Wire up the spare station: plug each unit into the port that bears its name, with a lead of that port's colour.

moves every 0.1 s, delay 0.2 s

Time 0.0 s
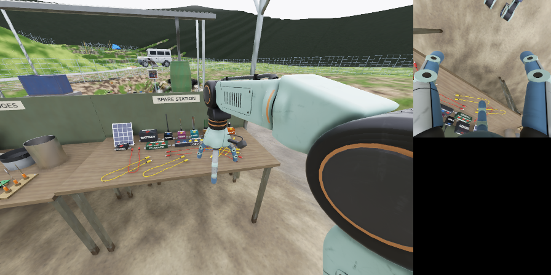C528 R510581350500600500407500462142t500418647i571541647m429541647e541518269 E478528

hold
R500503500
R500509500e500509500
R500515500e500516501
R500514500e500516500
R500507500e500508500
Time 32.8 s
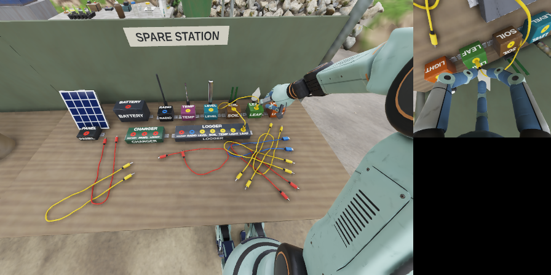C554 R570608376477582552432448552020t500482647i515509647m484509647e561514271 E497554

R481495487498480476500
R479496487498480476500
R477496486499479476500
R476496485500478477500
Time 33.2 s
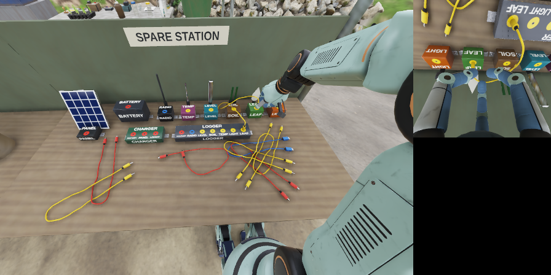C554 R564605371494589545407479529020t500482647i515509647m484509647e556511265 E497554

R475497484501477478500
R474498483501477479500
R472498482502476480500
R471499482503476481500
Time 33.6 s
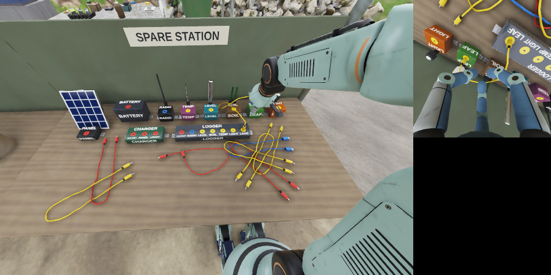C554 R554603364510588546401513497020t500482647i515509647m484509647e553508258 E497554

R470500481504475482500
R468501480504474483500
R467502480504474484500
R467503479505474485500
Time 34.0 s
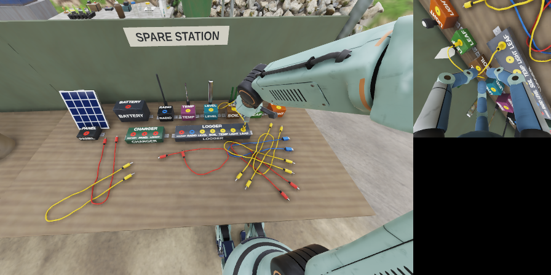C554 R541602357516582555416541464020t500482647i515509647m484509647e552506251 E497554

R466503479505474487500
R464504478505473487500
R463506477505473488500
R462508477505473490500
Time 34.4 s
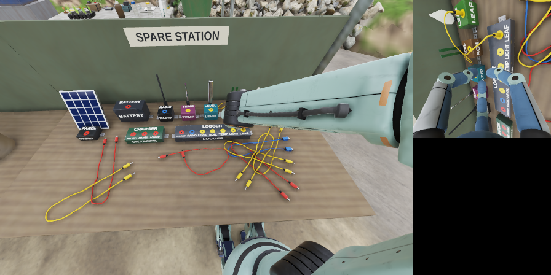C554 R526603348510574566447560440020t500482647i515509647m484509647e554505245 E497554

R461510477504473491500
R460511477503473491500
R460514477503474492500
R459516476502475493500
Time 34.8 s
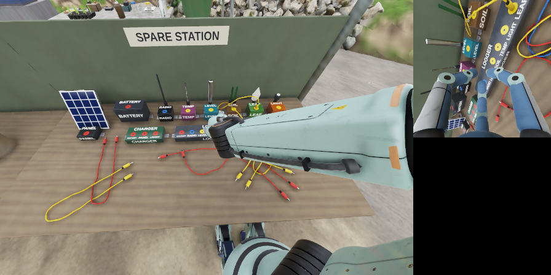C554 R509606337494569572484571431020t500482647i515509647m484509647e556504244 E497554

R459520476501476493500
R461524478500478494500
R464531480500486496500
R468536482
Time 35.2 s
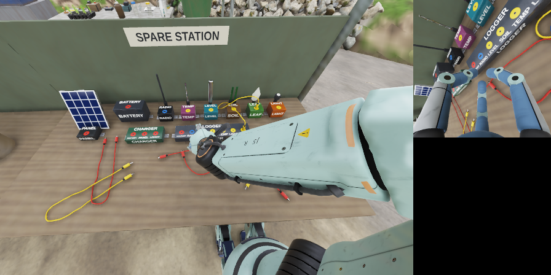C554 R491613327475568569519573434020t500482647i515509647m484509647e552505248 E497554

R477535488
R488528494
R496518497
R499508499
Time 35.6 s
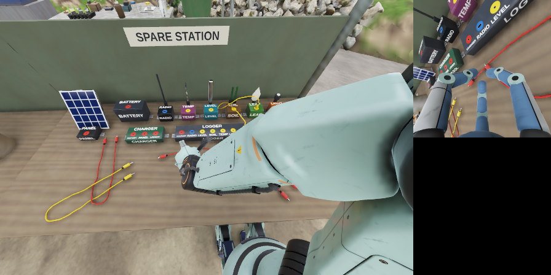C554 R478627319470570565530572437020t500482647i515509647m484509647e539510259 E497554

R500502500
R500501500
hold
hold
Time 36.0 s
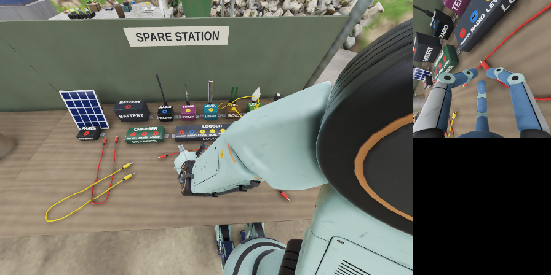C554 R477632318470569565529572437020t500482647i515509647m484509647e534512262 E497554

hold
R502505498500504500500
R503510497500508500500
R500512504500506500500
R496512511
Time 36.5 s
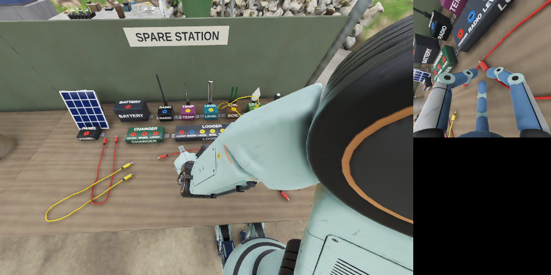C554 R477634318472569566527572436020t500482647i515509647m484509647e532512262 E497554

R496512510
R498512505
R499508502
R500504501
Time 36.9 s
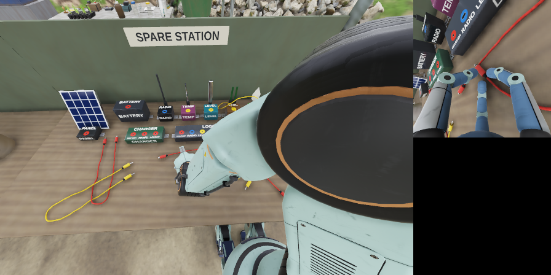C554 R476639321475570567525572435020t500482647i515509647m484509647e527516266 E497554

hold
R500502500i501501500
hold
Ri501502500m500502500
Ri501503501m500503500
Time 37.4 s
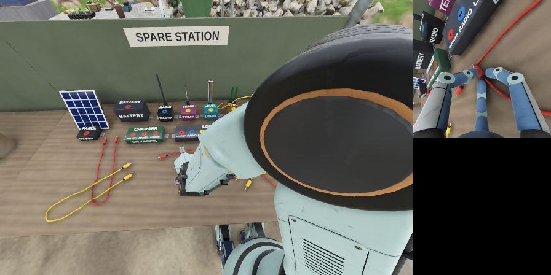C554 R476641321474569567525572435018t500482647i515507646m485507646e525517268 E497554

R500503500
R500505500
Rm500504501
Ri502505502
Ri502506502m500506502
Ri502507502m500507502
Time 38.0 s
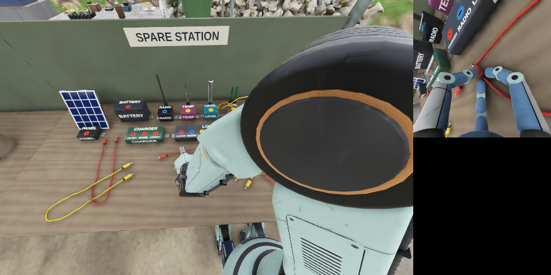C554 R476641321474569567525572435017t500482647i515506645m485506645e524518269 E497554

R500502501i502508503
R501497500m499508503
R501493499i502508502m499508502
R500493499i502506502
R498496501i501502500m500502500
R498504503i500497499m500496499
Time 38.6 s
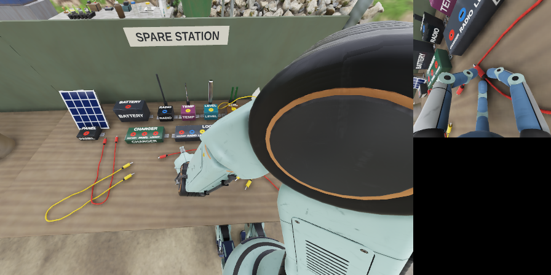C554 R477639321475570567525572435022t500482647i516512648m485512648e526516267 E497554

R499509504i499495499m500495499
R499508503i499496499
R499506501i500499500m500499500
hold
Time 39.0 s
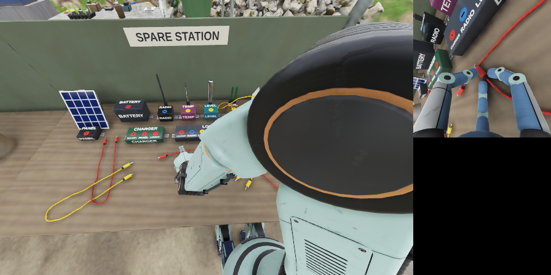C554 R476640322475569567525572435020t500482647i516509647m485510647e525517268 E497554

Ri500503501m499503501
Ri500504501
Ri500505502m498505502
Ri488497499m511496499
Ri481493491m518493491
Ri484494491
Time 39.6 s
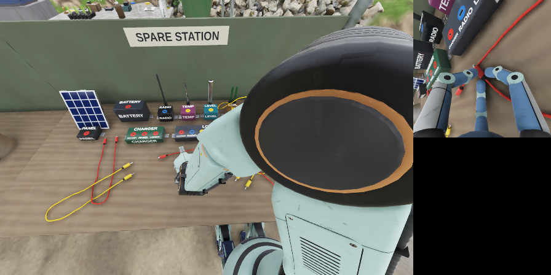C554 R476641322474569567525572435017t500482647i515505646m485506645e524518269 E497554

Ri490498494m512497493
Ri490501496m511500495
hold
Ri490501496
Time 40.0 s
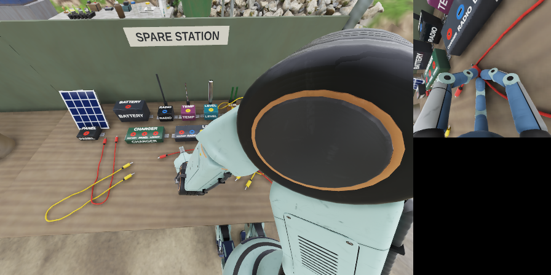C554 R476642322475570567525572435007t500482647i509501644m492501643e524518269 E497554

hold
hold
hold
R499483502
R498467505500502502500
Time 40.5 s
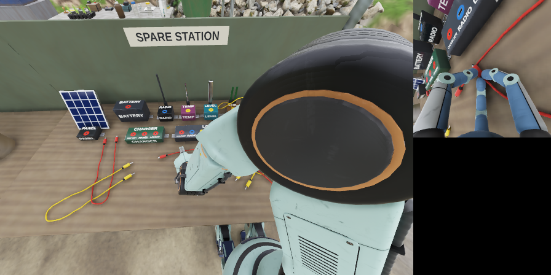C554 R476642322475570567525572435008t500482647i509502644m492502644e524518269 E497554

R495461508499510511500
R491461511498517520500
R489464513496521525500
R489469514495522526500
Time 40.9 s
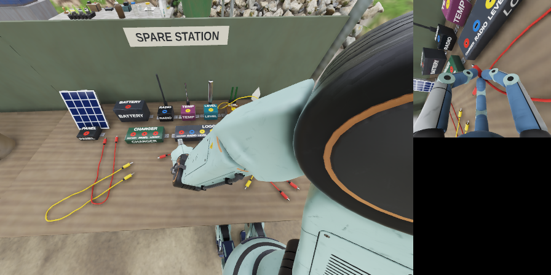C554 R474628325474567569510573433008t500482647i509502644m492502644e531513263 E497554

R488474514494523526500
R487479514494523526500
R486482514493522526500
R486484513492522526500
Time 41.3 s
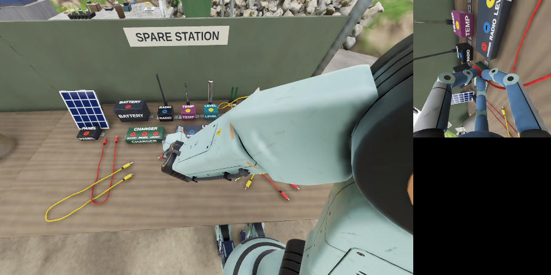C554 R469615331473563573460562432008t500482647i509502644m492502644e536510259 E497554

R486485513492522527500
R486488512492522527500
R487490512491521526500
R486491512490522526500
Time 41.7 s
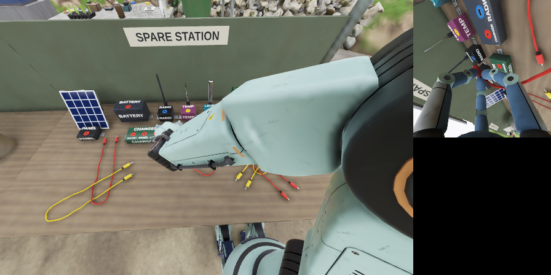C554 R463609337474561575420530448008t500482647i509502644m492502644e535511260 E497554

R486493511490522525500
R485494511490522526500
R486496511491521525500
R486497510490522526500
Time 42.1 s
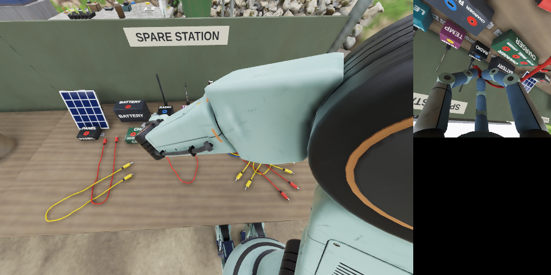C554 R456605342475563574403489477008t500482647i509502644m492502644e532512262 E497554

R486499509489522526500
R486500509489522526500
R486502509489522525500
R485504508489523524500
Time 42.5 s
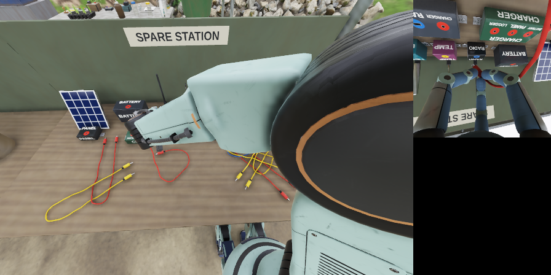C554 R450604346475565572413452513008t500482647i509502644m492502644e528514264 E497554

R485507507488523524500
R485511507488522524500
R486517505488521522500
R487524503489519518500
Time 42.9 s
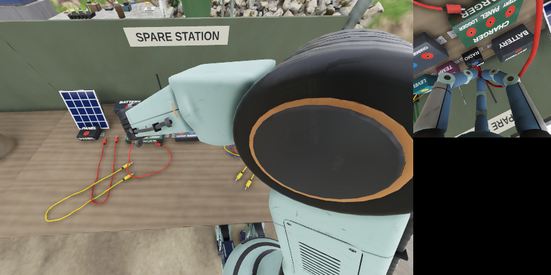C554 R444607350476569569446432549008t500482647i509502644m492502644e523518268 E497554

R490527501494511510500
R494528499
R497518498
R499508499500500500500
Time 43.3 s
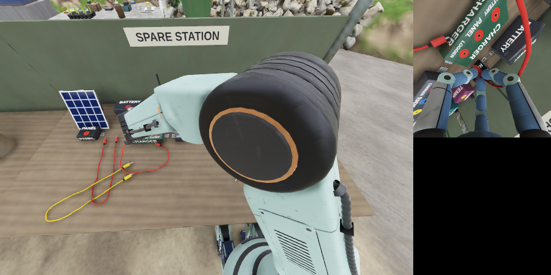C554 R439617351476572565474431567008t500482647i509502644m492502644e516523272 E497554

R500503500
hold
hold
hold
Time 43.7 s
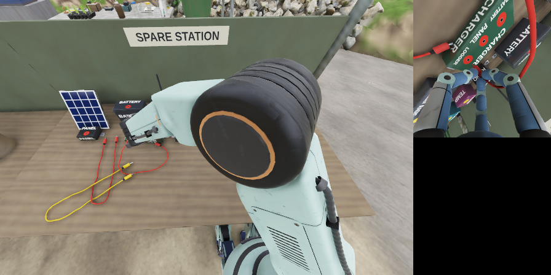C554 R438621350476572565474431567008t500482647i509502644m492502644e514525273 E497554

R500502498500500501500
R500505496
R500506495501500501500
R500506496501500502500
R501506500501500501500
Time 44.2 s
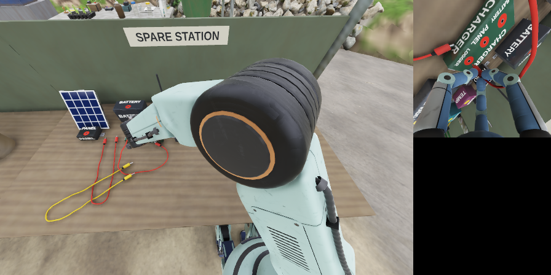C554 R438622350476572565475430567008t500482647i509502644m492502644e514525273 E497554

R501505504
R501505505
R501505504
R501506501
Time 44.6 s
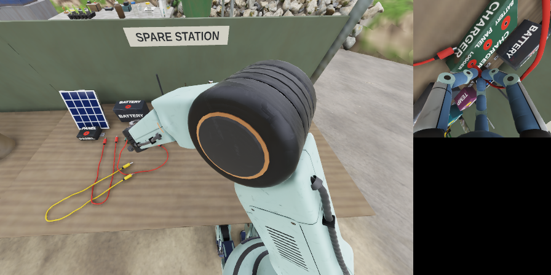C554 R438625349475571566476429566008t500482647i509502644m492502644e513526274 E497554

R501507498
hold
hold
R500504500
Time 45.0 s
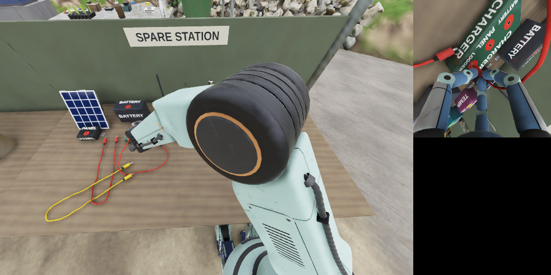C554 R439626350475570566476429566008t500482647i509504645m492504644e512527275 E497554

hold
hold
R500505500
R501507500
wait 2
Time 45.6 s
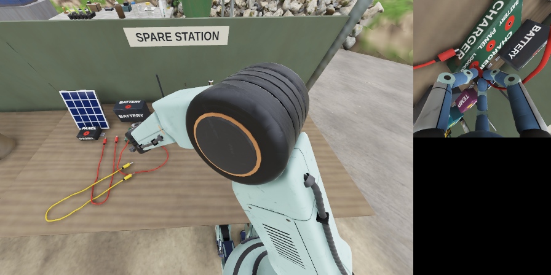C554 R439627350475570567476429566009t500482647i509505645m492505644e512527275 E497554

Ri490496495
hold
R500506501
R500510500
R500514499
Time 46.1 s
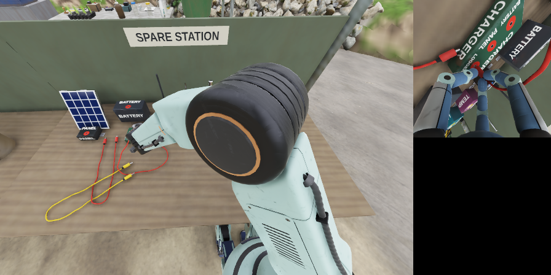C554 R439627350475570567476429566009t500482647i509506645m492505644e512527275 E497554

R500517498
R500519498
R501516499
hold
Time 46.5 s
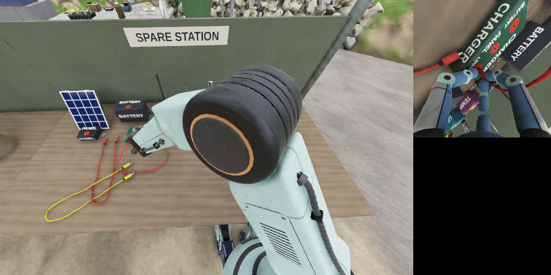C554 R439630349474570567476428565014t500482647i509511645m492510645e511528276 E497554

hold
R500513501498500499500
hold
hold
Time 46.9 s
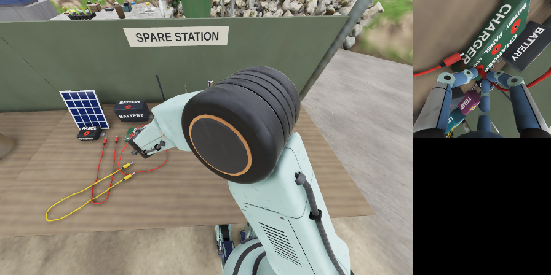C554 R439630349474569568477428565017t500482647i509513646m492513645e511528276 E497554

R499506502
R498500504
R498496505
R499495504i490493495m511493494
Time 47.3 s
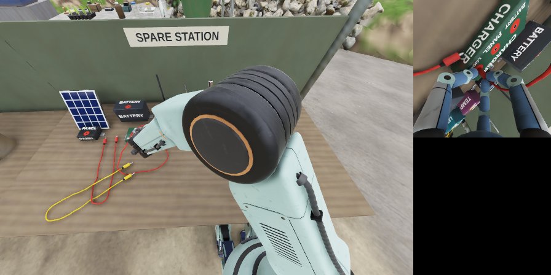C554 R439630349474569567477428565014t500482647i509511645m492510645e511528275 E497554

R500496502i490498496m511497495
Ri491501496m510500495
R500499500m509501496
Ri491502496
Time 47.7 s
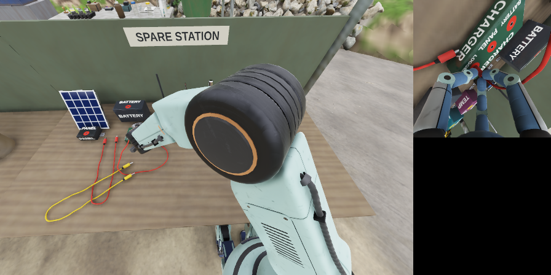C554 R439628350475570566476429566008t500482647i509504645m492503644e512527275 E497554

Ri507506502m491506503
Ri509507502m490507503
R501496497i509507502m489508503
R505487488i504502501m496503501
R508476479i500499500m500499500
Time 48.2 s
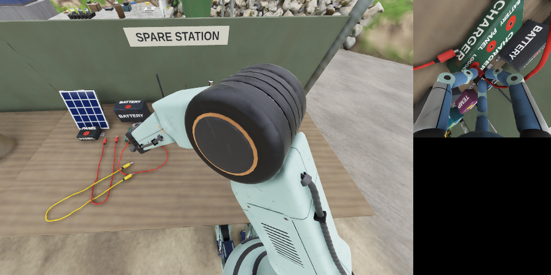C554 R439627350475570566476429566018t500482647i515509646m486509646e512527275 E497554

R510470475497502498500i498499500
R510470478492504496500
R508476485487505496500
R508482491483506496500
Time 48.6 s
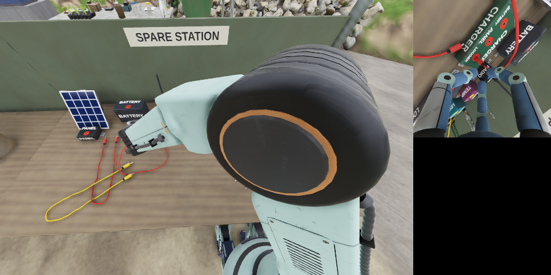C554 R442617341477573565476431568021t500482647i516509647m484509647e518521269 E497554

R509487494479504498500
R511488494476502501500
R514490494475500504500
R519494493474499507500
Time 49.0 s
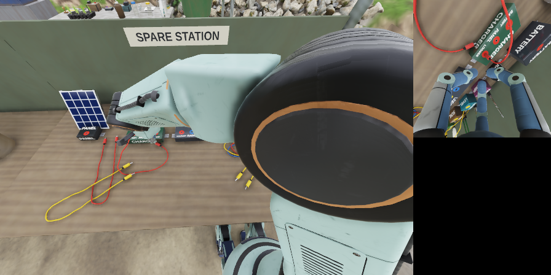C554 R447610337484588545479452585020t500482647i516509647m484509647e523517267 E497554

R527499491475498509500
R533503489477499510500
R532508488484500507500
R527510490491500504500
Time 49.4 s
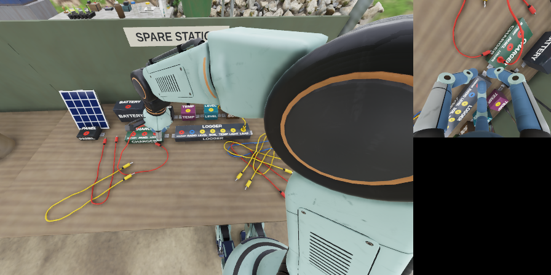C554 R456608332474596511481484597020t500482647i516509647m484509647e530516269 E497554

R517508493496500501500
R508504497
R503502499
hold
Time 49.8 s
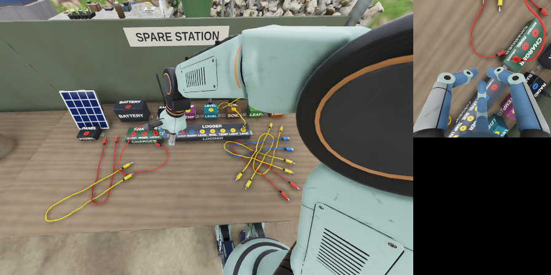C554 R465611328469595499482495598020t500482647i516509647m484509647e536514269 E497554

hold
hold
R499499501495510506500
R497499502490520513500
R497500503488526516500
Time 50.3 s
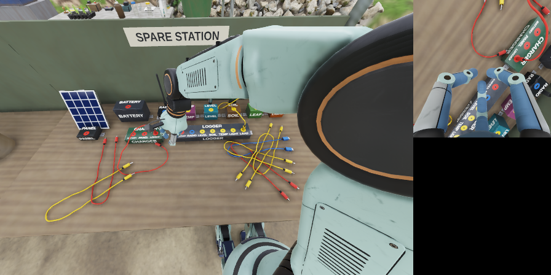C554 R466611328469595499482495598020t500482647i516509647m484509647e536514268 E497554

R497502503487527516500
R496503502486527515500
R495504502486527515500
R495505502486527514500
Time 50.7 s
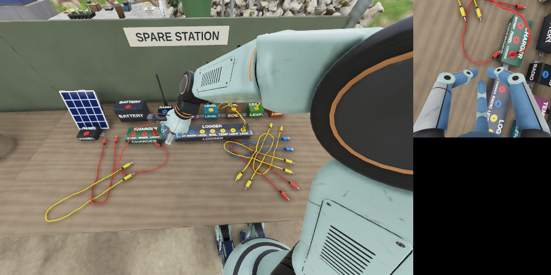C554 R464611329450586498516511598020t500482647i516509647m484509647e539513268 E497554

R495506503485528513500
R494506502485528512500
R494506502485528511500
R494507502485527510500
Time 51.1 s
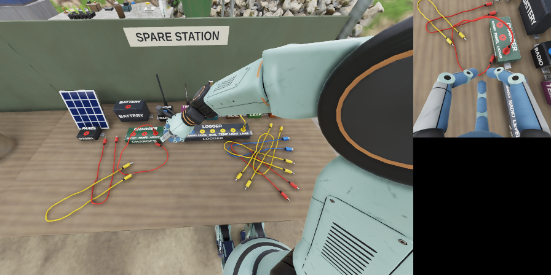C554 R461613330433574505549538578020t500482647i516509647m484509647e541513269 E497554

R493508502485528509500
R493509502485527508500
R493510503484527508500
R492512503483528508500
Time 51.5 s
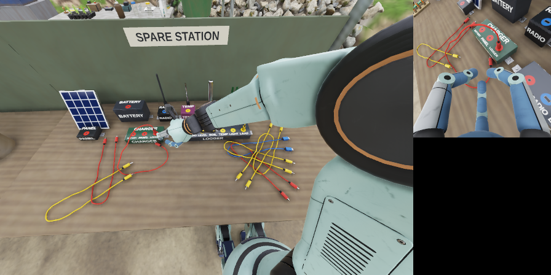C554 R459616331428567519568561541020t500482647i516509647m484509647e540513269 E497554

R492513503482528507500
R492516503482528506500
R492519504483526504500
R494522503488517502500
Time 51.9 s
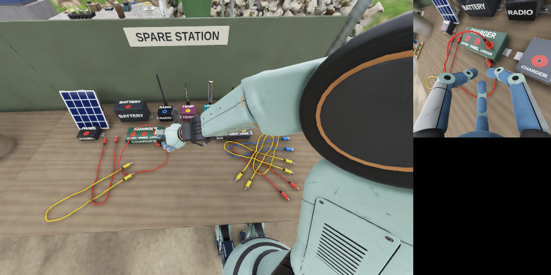C554 R456621333432566531568573495020t500482647i516509647m484509647e537515270 E497554

R495522502494508502500
R498516502498503501500
R499507501500501500500
R500502500
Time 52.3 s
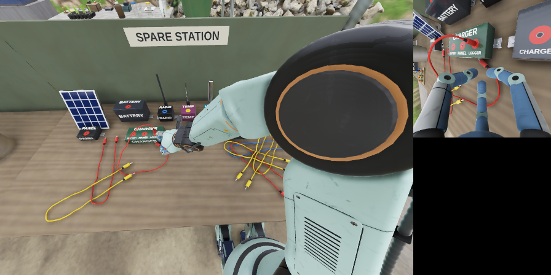C554 R453631334438570536560572465020t500482647i516509647m484509647e531518274 E497554

R500501500
hold
hold
hold
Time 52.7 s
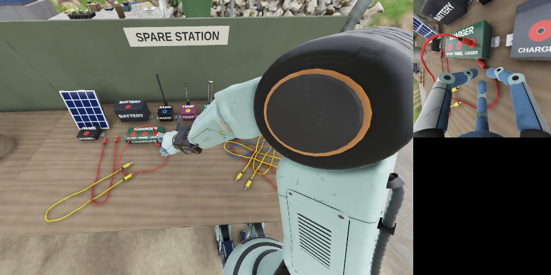C554 R453633334438570537560572464020t500482647i516509647m484509647e530519275 E497554

R496506504500497500500
R491512508500494500500
R488514510
R487512508
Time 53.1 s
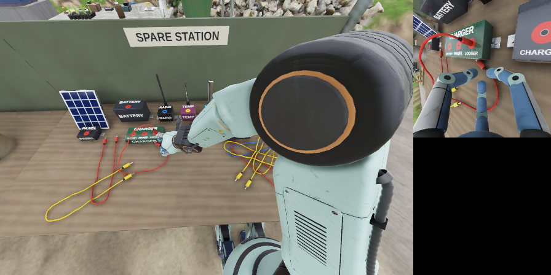C554 R452634335437570535561572466020t500482647i516509647m484509647e529520276 E497554

R490511504
R495511503
R498509502
R500505501
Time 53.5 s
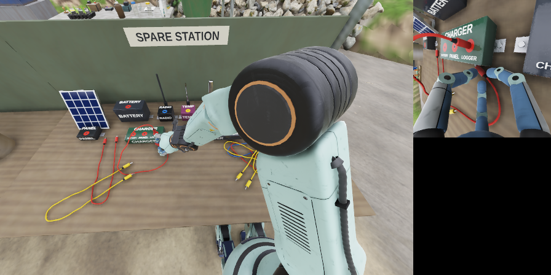C554 R447640338437570534561572467020t500482647i516509647m484509647e525525281 E497554

R500504500m500502500
hold
Ri501503501m500504501
Ri502504501
Ri489496499m510497500
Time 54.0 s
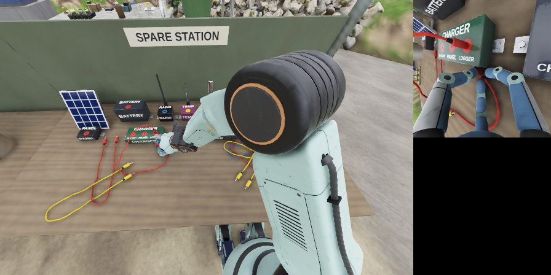C554 R447641338436569534561572467018t500482647i515506646m484506646e523527283 E497554

Ri482492491m518492491
Rm516493491
Ri488495492m513495492
Ri489499494m512499494
hold
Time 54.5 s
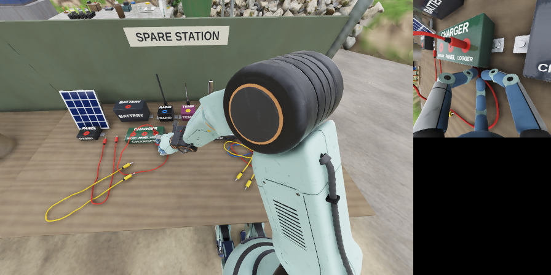C554 R447642338437570534561572467007t500482647i508501643m491501644e523527283 E497554

Ri490500495
hold
hold
hold
R500496500i509510504m492509503
